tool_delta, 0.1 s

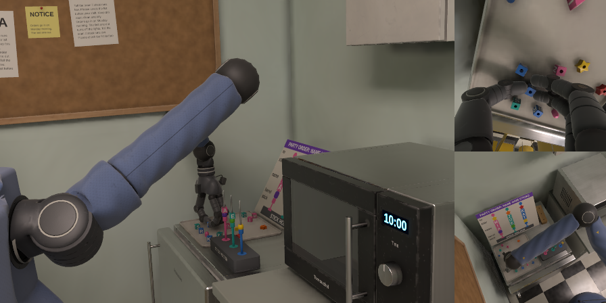R -82 584 1784, 4 100 -4, 66 -6 -75, 7, tips 0 -17 159, 15 9 159, -15 16 161. Base. Camera 597, -1 18 98, 100 5 0

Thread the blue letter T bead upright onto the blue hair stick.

R501501493500500500493t500502499i500500500m500497499 B500500500
